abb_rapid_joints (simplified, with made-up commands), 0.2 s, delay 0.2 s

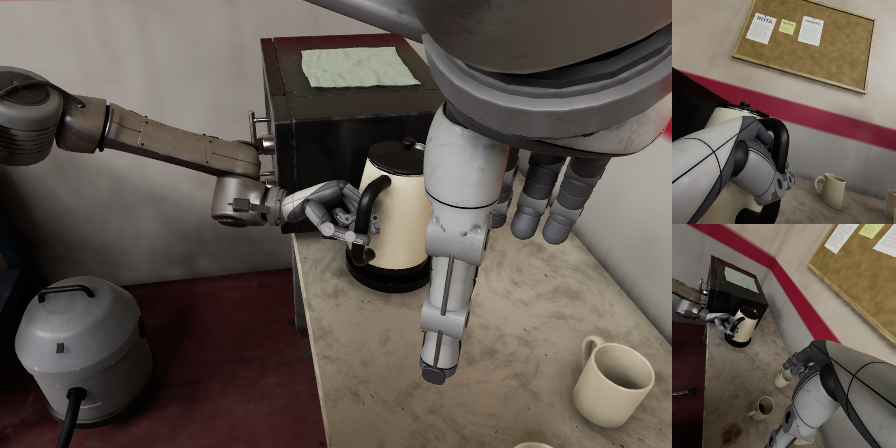R joints 91 99 -37 122 -75 98 -129, 392 -293 1342, 0 0 -100, 100 0 0, 104, tips 9 -10 133, 25 112 135, 7 113 135, -11 113 131. L joints 80 37 -100 62 -125 -40 -90, 731 -48 1023, -8 -92 -37, -80 28 -53, 0, tips 17 -42 132, 17 -65 132, 7 -49 68, -11 -47 60. Torso joints 755. Camera 189 -334 1523, 66 42 -62, 55 -83 2
T_ROB_R: MoveAbsJ [91.1,98.8,-36.8,121.9,-75.0,97.7,-128.6], v10, fine, tool0;
T_ROB_R: g_MoveTo 103.7;
T_ROB_R: Set_thumb [8.8,-9.9,133.1];
T_ROB_R: Set_index [24.9,112.2,134.9];
T_ROB_R: Set_middle [6.5,112.7,135.4];
T_ROB_R: Set_ring [-11.4,113.1,131.4];
T_ROB_L: MoveAbsJ [80.0,37.3,-100.3,61.7,-125.2,-39.7,-90.1], v10, fine, tool0;
T_ROB_L: g_MoveTo 0.0;
T_ROB_L: Set_thumb [17.4,-42.1,131.9];
T_ROB_L: Set_index [17.2,-64.6,131.6];
T_ROB_L: Set_middle [7.0,-48.8,67.5];
T_ROB_L: Set_ring [-11.0,-46.8,60.2];
Set_torso [754.5];

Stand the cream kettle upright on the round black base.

T_ROB_R: MoveAbsJ [91.1,98.9,-36.7,122.0,-74.9,97.7,-128.6], v10, fine, tool0;
T_ROB_L: MoveAbsJ [78.8,37.6,-98.5,61.4,-124.7,-39.7,-94.0], v40, fine, tool0;
T_ROB_L: Set_thumb [20.4,-77.1,112.9];
T_ROB_L: Set_index [22.2,-39.4,121.0];
T_ROB_L: Set_middle [7.0,-48.4,67.8];
T_ROB_L: Set_ring [-11.0,-46.6,60.2];
